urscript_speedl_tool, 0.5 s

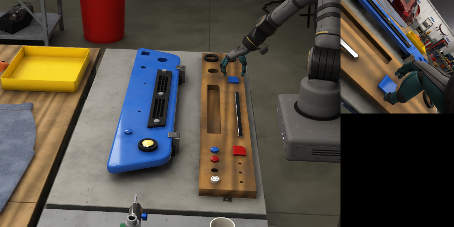R 253 938 1916, 0 100 0, -100 0 6, 51, tips 13 7 104, 18 71 106, 3 71 105. Base. Camera 969, 1 50 86, 100 -2 0

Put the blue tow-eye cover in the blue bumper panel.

speedl(in_tool([0.003, 0.000, 0.028, 0.00, 0.00, 0.00]), a=5)
rq_move(94)
set_thumb([0.000, 0.000, 0.000])
set_index([0.000, 0.000, 0.000])
set_middle([0.000, 0.000, 0.000])
set_base([0.000, 0.000, 0.000])
